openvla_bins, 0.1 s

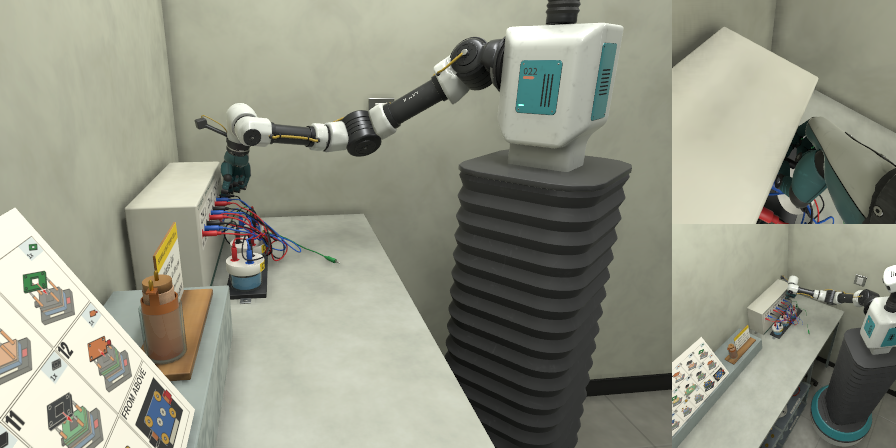R -304 -68 1311, -20 98 -9, -13 6 99, 0, tips 15 35 106, 18 56 109, 7 45 62, -10 43 56, -22 42 51. Base. Camera 512, 0 -95 -33

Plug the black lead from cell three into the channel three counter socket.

126 128 127 128 128 128 1 128 128 128 128 128 128 128 128 128 128 128 128 128 128 128 128 128 128
